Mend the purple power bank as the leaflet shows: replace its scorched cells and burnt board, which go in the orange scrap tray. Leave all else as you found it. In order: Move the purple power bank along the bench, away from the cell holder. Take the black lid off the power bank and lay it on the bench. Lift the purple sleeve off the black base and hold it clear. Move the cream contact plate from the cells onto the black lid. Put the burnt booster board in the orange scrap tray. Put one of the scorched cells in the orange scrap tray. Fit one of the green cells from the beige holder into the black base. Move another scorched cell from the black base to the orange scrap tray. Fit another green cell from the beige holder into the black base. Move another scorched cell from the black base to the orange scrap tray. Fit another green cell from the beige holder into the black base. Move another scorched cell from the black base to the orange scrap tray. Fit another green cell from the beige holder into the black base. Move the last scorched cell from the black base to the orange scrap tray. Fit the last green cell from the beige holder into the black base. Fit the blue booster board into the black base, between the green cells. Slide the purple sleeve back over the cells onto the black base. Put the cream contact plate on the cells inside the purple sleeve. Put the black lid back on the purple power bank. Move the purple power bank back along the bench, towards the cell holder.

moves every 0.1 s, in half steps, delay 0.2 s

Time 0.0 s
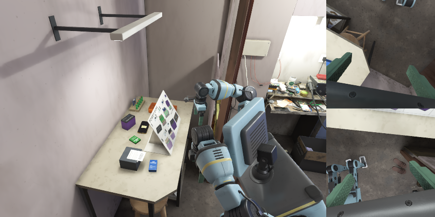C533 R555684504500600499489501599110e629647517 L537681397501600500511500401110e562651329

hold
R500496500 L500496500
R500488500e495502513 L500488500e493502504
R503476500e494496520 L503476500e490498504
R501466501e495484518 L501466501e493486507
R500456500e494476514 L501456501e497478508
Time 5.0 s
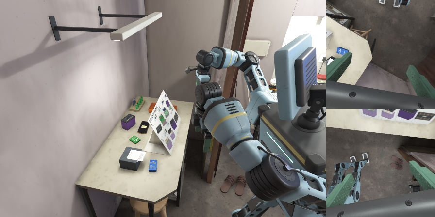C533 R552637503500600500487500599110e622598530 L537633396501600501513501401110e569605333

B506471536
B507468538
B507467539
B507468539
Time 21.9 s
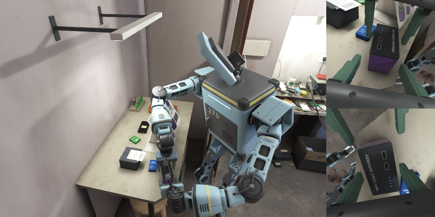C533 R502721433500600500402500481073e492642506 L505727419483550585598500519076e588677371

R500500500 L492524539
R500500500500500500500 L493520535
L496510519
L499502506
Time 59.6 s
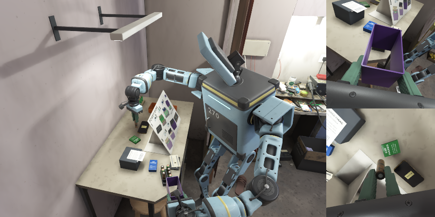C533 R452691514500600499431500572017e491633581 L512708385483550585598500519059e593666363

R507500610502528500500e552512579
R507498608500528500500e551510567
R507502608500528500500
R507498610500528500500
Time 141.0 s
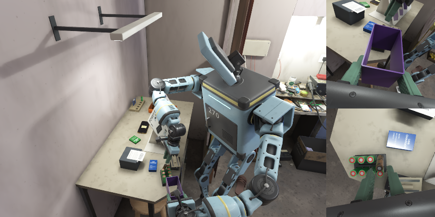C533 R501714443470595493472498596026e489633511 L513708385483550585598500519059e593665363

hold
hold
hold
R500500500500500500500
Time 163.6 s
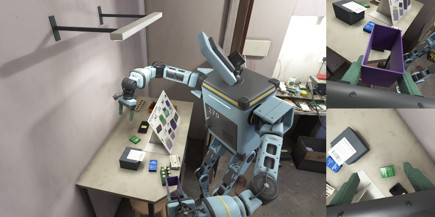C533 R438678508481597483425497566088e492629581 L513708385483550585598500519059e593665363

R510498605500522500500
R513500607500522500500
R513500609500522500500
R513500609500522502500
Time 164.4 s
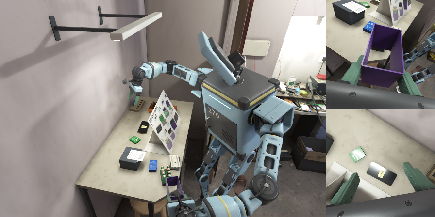C533 R444678555475596489451497587088e516637611 L513708385483550585598500519059e593665363

R513500609500522502500e558520535
R511504607500522502500e553522531
R507508608500524502500e547522526
R500516604498524500500e542518520
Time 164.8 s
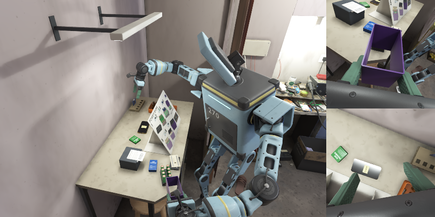C533 R446679579473596493466497594088e528641619 L513709385483550585598500519059e593666362

R496528605498524500500e536514515
R490540599500524502500e525510510
R485550594500524502500e511506505
R479558589500526502500e504504502
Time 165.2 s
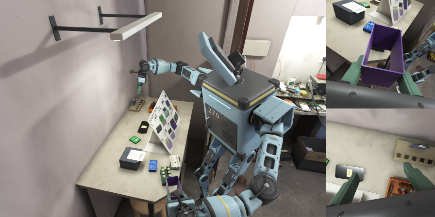C533 R446684602471596497484499599088e536644622 L513708385483550585598500519059e593665363

R472566581500526502500e490500497
R467572572500524500500
R464578564498522502500
R462580560498522502500
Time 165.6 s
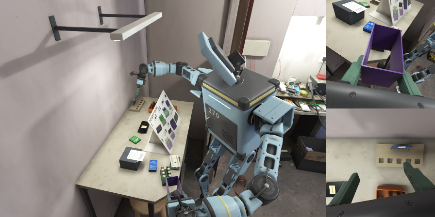C533 R440699620471596502503499600088e534644621 L513708385483550585598500519059e593665363

R463578558498520502500
R468566547500518502500
R475550537500514502500
R486526519500508502500
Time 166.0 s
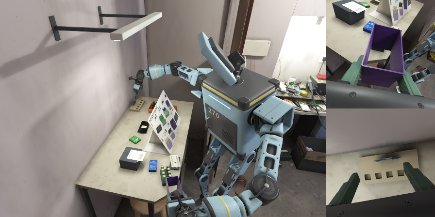C533 R433715633470595505518500598088e523642615 L512708385483550585598500519059e593665363

hold
R500500498
hold
hold
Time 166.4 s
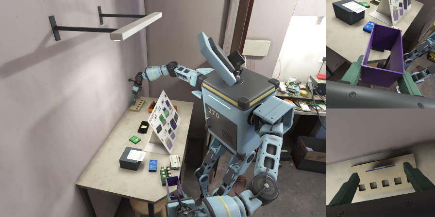C533 R431718636469595507522500598088e519642613 L513708385483550585598500519059e593665363

hold
R498500498
hold
hold
hold
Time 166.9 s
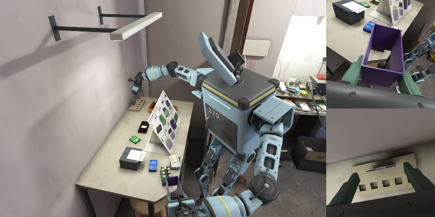C533 R431718635469595507521500598088e519642613 L513708385483550585598500519059e593665363

R496514500500498498494
R492528501
R494534503
R498530502
R500516500
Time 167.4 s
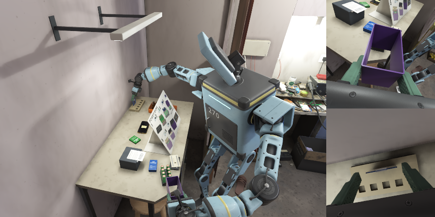C533 R430722635470595506520500598082e515643610 L513708385483550585598500519059e593665363

hold
hold
R500500500500500500477
hold
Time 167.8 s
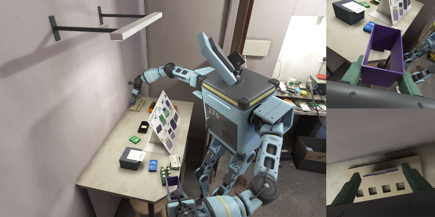C533 R430725635470595506520500598082e514643609 L513708385483550585598500519059e593665363

hold
hold
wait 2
R500494500
R500488500
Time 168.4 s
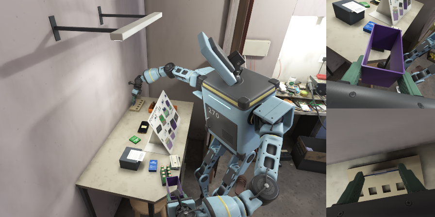C533 R430725635470595506520500598068e514643609 L513708385483550585598500519059e593665363

R500482500
R500476500
R502458498
R505442489
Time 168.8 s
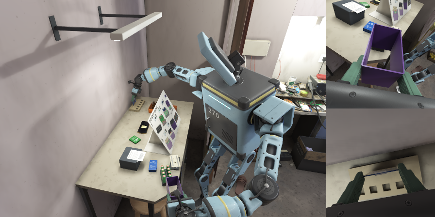C533 R430722635470595506521500598068e516642611 L513708385483550585598500519059e593665363

R519430470500498500500
R533422450500496500500
R540418440500494500500
R540422436500494500500
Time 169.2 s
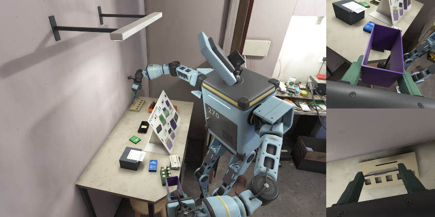C533 R434707629470595506519500598068e526642618 L512708385483550585598500519059e593665363

R539428430
R537432422500496498500
R534440416500494498500
R529448409498494498500
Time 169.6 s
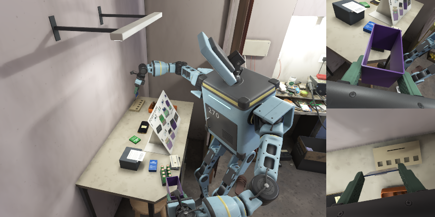C533 R442691614469595506516499599068e536643622 L513708385483550585598500519059e593665363

R525458403498494498500
R518468398498494498500
R514478394498494498500
R507484391500494498500
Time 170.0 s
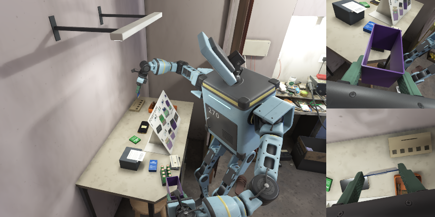C533 R447680593469595504512500599068e535642621 L513708385483550585598500519059e593665363

R503492389500494498500
R501498391498494498500
R499500392498494500500
R499502390
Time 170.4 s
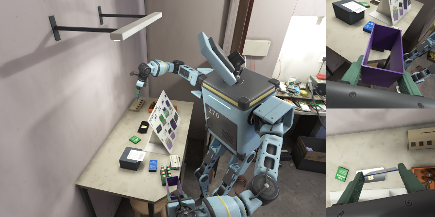C533 R448678570469595503508500600068e524639616 L513708385483550585598500519059e593665363

R497502392500496500500
R497500392500494498500e437478450
R497500392e440474446
R497498392498496500500
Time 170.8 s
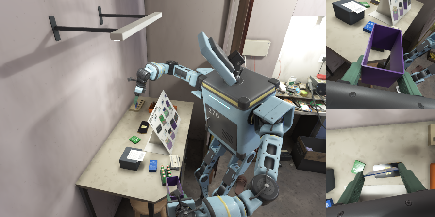C533 R448678546470595502505500600068e510635606 L513708385483550585598500519059e593665363

R499504392500494500500
R500500394500494500500
R502500393498496500500
R506504393498496500500e454486418
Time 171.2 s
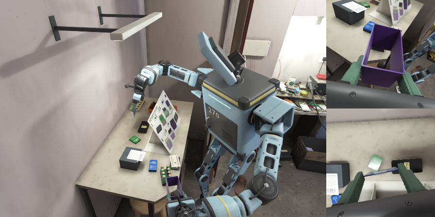C533 R447678522469595501501499600068e497631591 L513708385483550585598500519059e593665363

R510508393500494500500e460484418
R516508394500494500500e466488415
R524510397498494500500e472494416
R530518399498494500500e476498416
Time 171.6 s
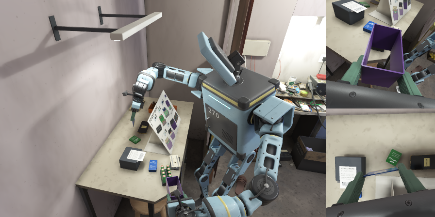C533 R449679498469595500498499600068e488629572 L512708385483550585598500519059e593665363

R537522402500496500500
R543522405500496500500
R549526409500494500500
R556530414498494500500e494508422
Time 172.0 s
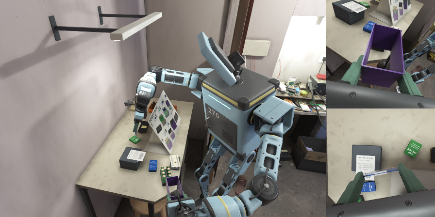C533 R457684476469595499494500600068e483629553 L513708385483550585598500519059e593665363

R562534420498494500500e499508426
R569534425500494500500e503512425
R574538430500494500500e507518427
R576542436e509520429
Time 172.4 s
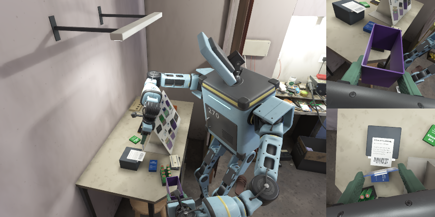C533 R470691458469595497490500599068e483631536 L512708385483550585598500519059e593665363

R579542440498496498500e513522432
R581542444500494498500e515524432
R583540446500494500500e521524430
R581546450500496500500e523528431
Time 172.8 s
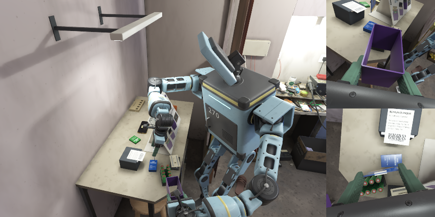C533 R488700444469595496486500599068e486636521 L512708385483550585598500519059e593665363

R566534457
R549526469500498498500
R526514483
R508504495500498500500
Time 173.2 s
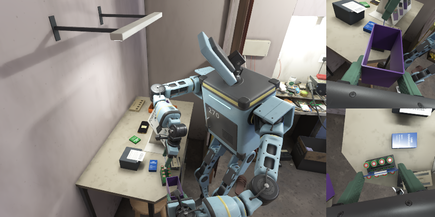C533 R502708435470595495484500599068e491641508 L513708385483550585598500519059e593665363

R500500500
hold
hold
R492500499499500506500
R486500497497498512500
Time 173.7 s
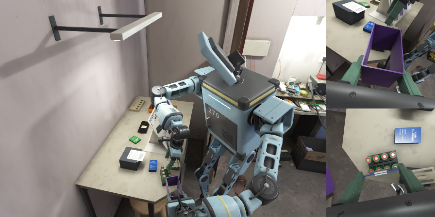C533 R503709434470595495483500599068e491642507 L513708385483550585598500519059e593665363

R488510499495498511500
R492522501
R496536502496500498500
R498544502494500499500e497522508
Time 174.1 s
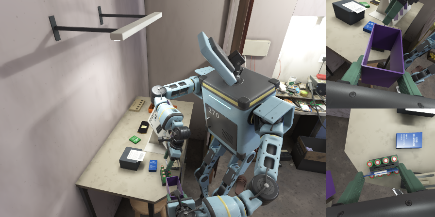C533 R501710433463593492482501598068e491643507 L513708385483550585598500519059e593665363

R498542500494500499500e499520506
R500530500494500499500
R500518502
hold
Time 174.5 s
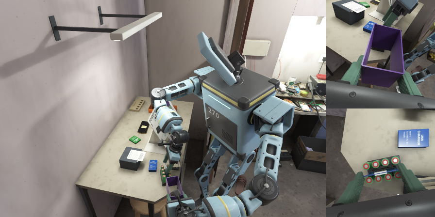C533 R500719434464593489482505598068e491647509 L513708385483550585598500519059e593665363

hold
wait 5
R502502500
R502506500
R500508500500502500500
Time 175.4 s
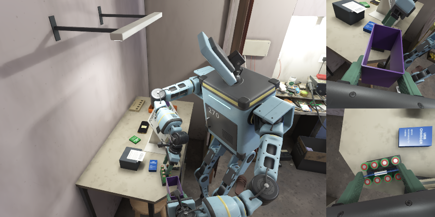C533 R500720434465593488482506598068e491648509 L513708385483550585598500519059e593665363

R500508500
R500506500
hold
hold
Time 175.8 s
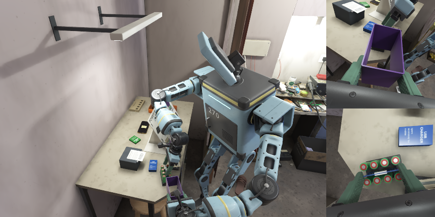C533 R501722434464593488483506598068e491649509 L513708385483550585598500519059e593665363

R500500500500500500500
R500498500
hold
R498498500
R498500498
R498502498
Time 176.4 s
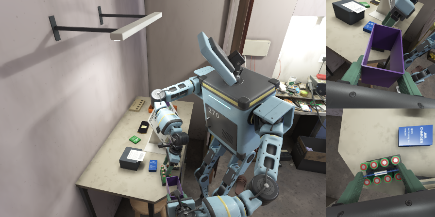C533 R501721434464593488483506598068e491649509 L513708385483550585598500519059e593665363

R500504500
hold
hold
hold
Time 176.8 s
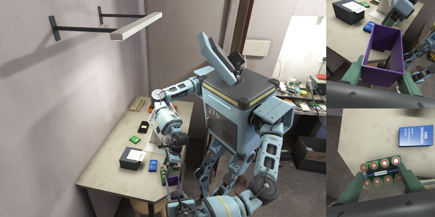C533 R500722434464593488483506598068e491649509 L513708385483550585598500519059e593665363

R500502504
R501502506
R500504504504500502500
R500504498510500501500
R502506496510500501500
